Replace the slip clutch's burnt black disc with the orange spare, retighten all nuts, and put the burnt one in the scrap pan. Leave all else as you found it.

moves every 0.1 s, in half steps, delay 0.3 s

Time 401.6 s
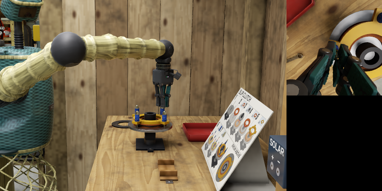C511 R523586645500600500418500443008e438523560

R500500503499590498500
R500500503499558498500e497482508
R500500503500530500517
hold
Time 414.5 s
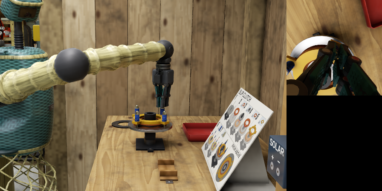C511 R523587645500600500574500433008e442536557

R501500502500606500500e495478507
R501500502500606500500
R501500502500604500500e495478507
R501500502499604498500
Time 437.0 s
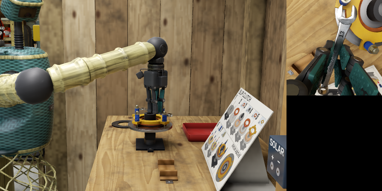C511 R513582599500600500575500566013e417550532

R492522507
R488510508
R487502509e497506497
R488500511e497506497
R492500507e499504498
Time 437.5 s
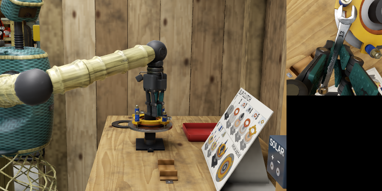C511 R513586600500600500575500566013e416551532

hold
hold
hold
R495498504
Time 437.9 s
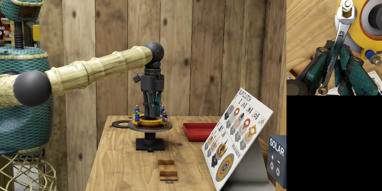C511 R510587602500600500575500566013e416552531

R490498506500502500500
R483498499500518500500
R479498489500534500500
R477498486500542500500
R475498487500544503500e477504486
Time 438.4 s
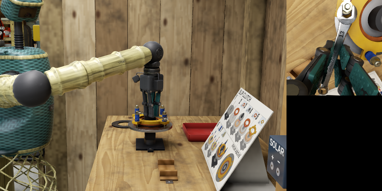C511 R509587602500600500575500566013e415552531

R475498490500544503500e482506489
R474498491500546503500
R471498494498546501500
R470498497498548501500
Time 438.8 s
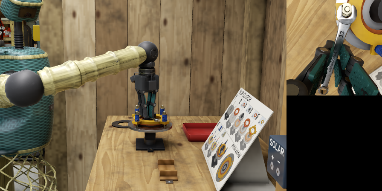C511 R505587599501600501590499543013e410552528

R472498498500546503500
R473498503500546503500e485504492
R473498505501546502500
R471498507501548502500
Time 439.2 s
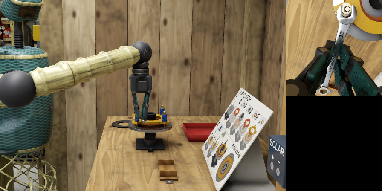C511 R499587597501600500599499511013e405551525

R471498509501550502500
R474498513500548503500
R474496515500548503500e492498497
R476498518501550502500e492500497
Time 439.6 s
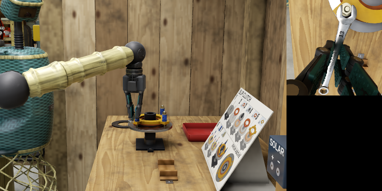C511 R493587597501600500598499479013e400551523

R476498521501550502500e492496497
R477498523501550502500e496496498
R480498526501550502500
R483498526501550502500
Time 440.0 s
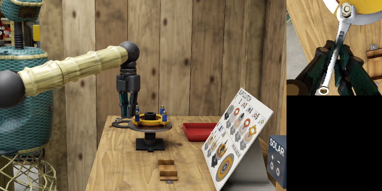C511 R487587599501600500586499449014e398551522

R485498529501550502500
R487498530502550499500
R489498533502552499500e507492505
R492498534503552500500e511494506
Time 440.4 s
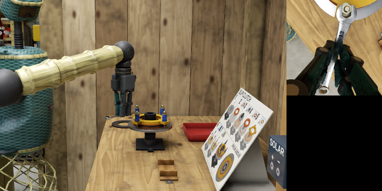C511 R482587603500600499565499424014e396550522

R495498534503552500500e514496507
R498498537503552500500
R502498536503552500500
R505498536502552499500
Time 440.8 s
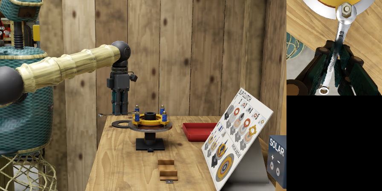C511 R478587608500600499538499407014e397548523

R508498536502552499500
R509498535503550497500
R511498525503534497500e514498507
R511498512503518497500e507506502
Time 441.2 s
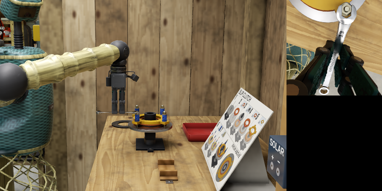C511 R476587614499600499506499400014e400545524

Re501500502
R511498506
hold
R511498509503510497500
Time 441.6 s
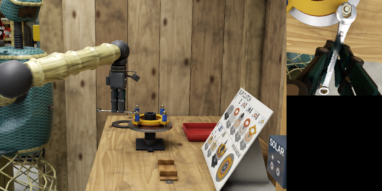C511 R476587618499600499486499401014e403544526

R512498514503520497500
R513498518503528497500
R513498515
R512498511502514496500
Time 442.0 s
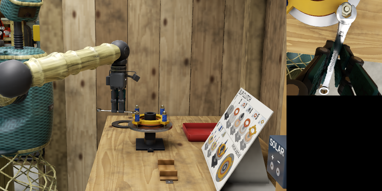C511 R476587618499600499486499401014e403543526

hold
hold
R513498512502520496500
R514498519502528496500
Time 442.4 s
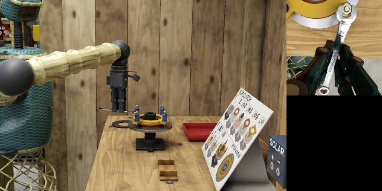C511 R477587620499600499477499403014e404542527

R515498517502524496500
hold
hold
R515498514502522496500e510502505
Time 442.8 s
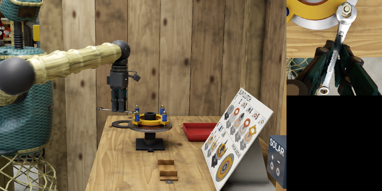C511 R477587621499600499470499405014e405541528

R517498520502530496500
R516498515502524496500
hold
hold
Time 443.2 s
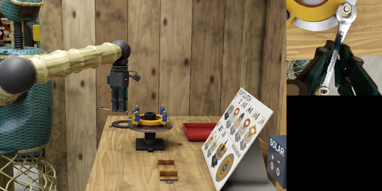C511 R477587622499600499465499406014e406541528

R514498507502512496500
R516498512502520496500
R519498515502528496500
R518498514502524496500
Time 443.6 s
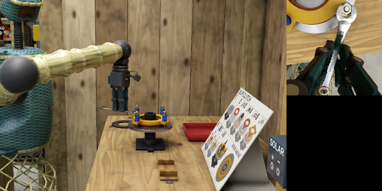C511 R478587623498600499459499409014e407541529

hold
hold
R518498511502520496500
R520498514502528496500
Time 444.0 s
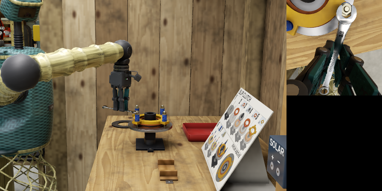C511 R478586625498600499450499413014e408540530

R519498513502524496500
hold
hold
R517498507500516494500
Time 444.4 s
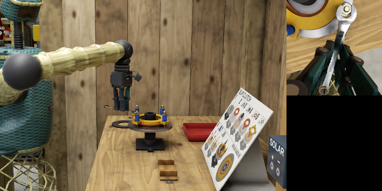C511 R479586626498600500444499417014e409539531

R518498508500520494500e508504503
R519498510e508502503
hold
hold
R518498508502518496500
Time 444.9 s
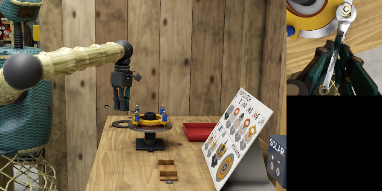C511 R479587626498600499443498418014e410539531

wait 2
R514498504502508496500
R510498496502496496500
R506498492502486496500
R505498488502480496500
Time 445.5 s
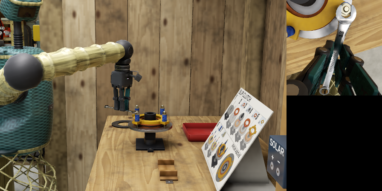C511 R479586626498600499442498418014e410539531

R505498490502484496500
R500498497
R491500502499498498500
R483500505
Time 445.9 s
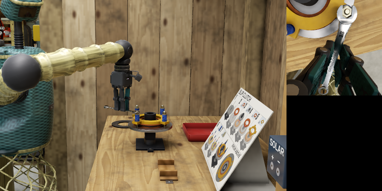C511 R479586625499600500450500413013e408540530

R486498505e497506497
hold
hold
hold
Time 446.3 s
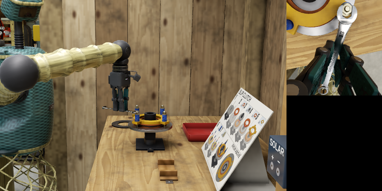C511 R477587625500600500452500412013e406540529

R487486503
R478474506500494500500
R483468515500470500500
R494470524498440501500e518492511
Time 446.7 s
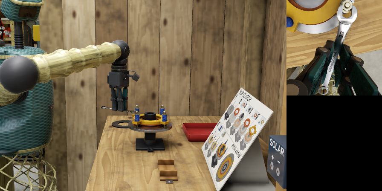C511 R477586625500600500452500412013e406541528

R501484531498414501500e530502516
R502498533498404501500e533512513
R501508528500418500500
R500512521500442500500
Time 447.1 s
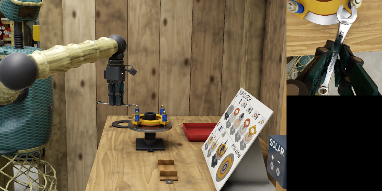C511 R474581628500600500474500404013e407538529

R499508511500468500500
hold
R500500500
hold
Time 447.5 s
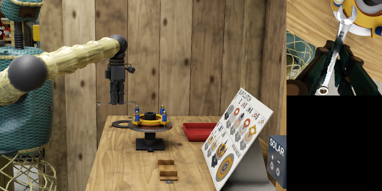C511 R474582634500600500532500405013e412540532

hold
hold
R498512501500502500500
R498524504
R502522506500502500500
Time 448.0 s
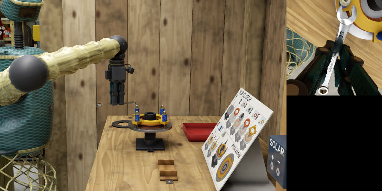C511 R474582634500600500537500407013e413540532

R508514509500502500500
R509506511e514506507
R511500509
R507498505
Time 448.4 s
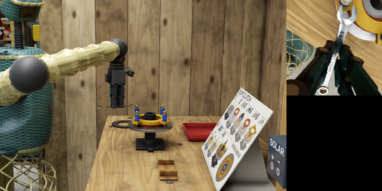C511 R474586634500600500535500406013e413541532

hold
hold
hold
R504498505
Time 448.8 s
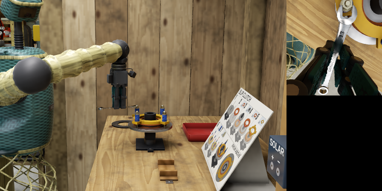C511 R476587636500600500535500406013e415542533

R508498509500504500500
R503500519500520500500
R496500525500536500500
R494498529502544499500e515488514
R497498530503546500500e515488514
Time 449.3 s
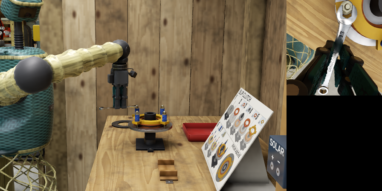C511 R477587637500600500534500406013e416541534

R500498530503546500500e516486515
R501498531503548500500e517484520
R504498531502548499500e516482518
R507498529502548499500e516484518
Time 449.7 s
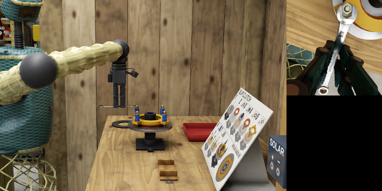C511 R476587642500600499506499400013e420538537

R509498529503548500500e516484518
R512498529502548499500e517482520
R515498526502550499500e516482518
R517498525503550497500e514484519
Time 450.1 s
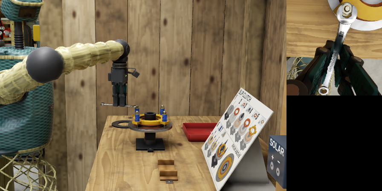C511 R476587649500600499473499404013e424534542

R518498524503550497500e514482522
R521498521502550499500e513482521
R523498520502550499500e513482521
R524498519502552499500e512482519
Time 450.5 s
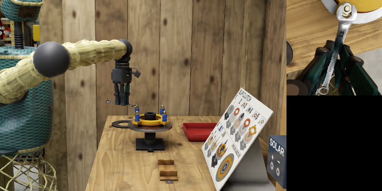C511 R479587655499600499443499418013e428530546

R527498516500552497500e513486518
R529498515500554497500
R531498510500552497500
R531498508500552497500e507484517
